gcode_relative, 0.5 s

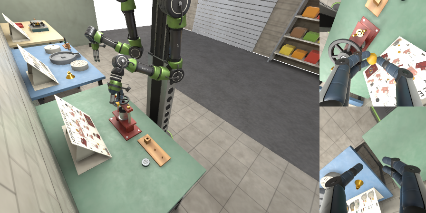R 221 -461 280, 1 0 -100, 51 86 0, 45, tips 0 -31 145, 12 30 146, -12 30 146. L 392 159 283, 1 0 -100, 86 50 1, 13, tips 0 16 144, 12 -14 146, -12 -15 146. Base. Camera 693 789 856, -55 -52 -65, -74 67 9

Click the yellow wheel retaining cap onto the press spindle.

T1 G91 G1 X-0.3 Y-0.1 Z0.0
T2 G91 G1 X-41.9 Y-35.8 Z8.6 A0.1 B0.2 C-1.6 S0.3
